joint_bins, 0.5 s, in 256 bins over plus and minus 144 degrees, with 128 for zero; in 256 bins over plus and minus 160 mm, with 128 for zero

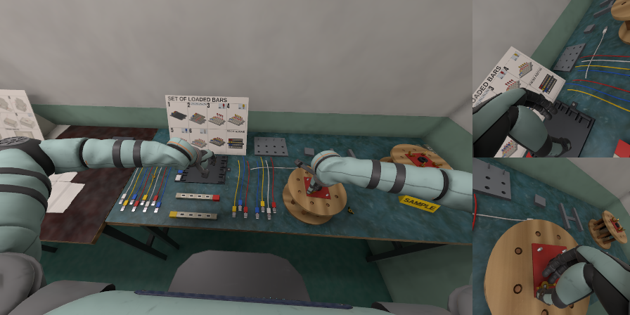R joints 54 66 -73 121 84 -105 155, 386 -264 132, -15 19 -97, 61 -76 -25, 16, tips 12 24 105, 20 54 105, 5 53 105. L joints 64 59 -79 120 57 -70 89, 439 130 173, 0 0 -100, -94 34 0, 40, tips 13 -13 105, 20 -65 105, 6 -66 105. Torso joints 386. Base. Head 3 49. Camera 79 4 664, 65 3 -76, 5 -100 0

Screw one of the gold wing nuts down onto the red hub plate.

123 136 134 130 120 156 62 49 128 128 128 128 128 128 128 130 128 128 128 128 128 128 128 128 128 128 128 128 128 128 128 128 128 128 128 128 128 128 128 128
